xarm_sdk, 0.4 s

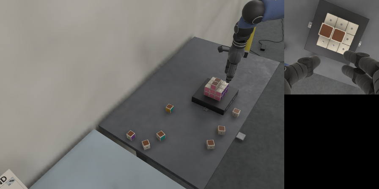R 691 -338 195, 6 3 -100, 49 -87 1, 42, tips 0 -33 177, 15 32 178, -15 31 178. Base. Camera 199 556 1013, 59 -41 -70, -64 -77 -8
arm.set_servo_cartesian([691.5, -337.8, 194.6, 179.6, -3.8, 29.6])
arm.set_gripper_position(235)
arm.move_thumb(0.0, -33.2, 177.0)
arm.move_index(15.2, 31.6, 177.9)
arm.move_middle(-15.2, 31.0, 178.0)
base.move(0.0, 0.0, 0.0)

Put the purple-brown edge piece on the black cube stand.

arm.set_servo_cartesian([716.2, -230.0, 206.6, 179.8, -2.7, 23.0])
arm.set_gripper_position(234)
arm.move_thumb(0.0, -32.9, 177.0)
arm.move_index(15.2, 31.9, 177.8)
arm.move_middle(-15.2, 31.1, 177.9)
base.move(0.0, -0.1, 0.0)
